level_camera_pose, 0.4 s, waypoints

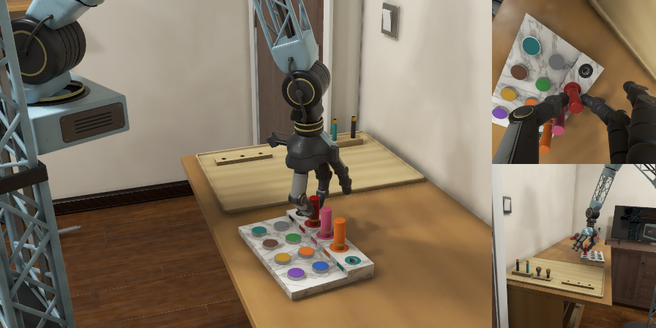R 124 609 1143, 6 100 7, 60 -10 79, 18, tips 0 -21 174, 30 96 176, 0 21 178, -30 96 176. Camera 690, -2 41 91, 100 4 0
R531652536506600507560490579018t500500500i500500500m500500500r500500500

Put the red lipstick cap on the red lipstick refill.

R531652536505600505560492579030t500492500i500508496m500507499r500509496
